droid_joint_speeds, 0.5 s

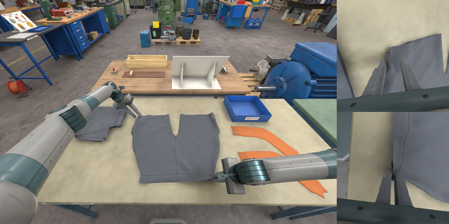R joints 63 60 -112 141 30 -66 5, 367 -234 27, 24 17 -96, 97 -2 24, 8. L joints 67 22 -71 32 100 -75 2, 782 221 43, 0 -48 -88, -1 -88 48, 34. Torso joints 789. Base. Head 0 45. Camera 138 -1 717, 71 0 -71, 0 -100 0

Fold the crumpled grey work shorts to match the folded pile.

[0.00, 0.00, 0.00, 0.00, 0.00, 0.00, 0.00, 0.94, 0.10, 0.13, -0.13, 0.35, -0.16, -0.04, 0.32, 0.69, 0.000, 0.000, 0.000, 0.000, 0.00, 0.00]
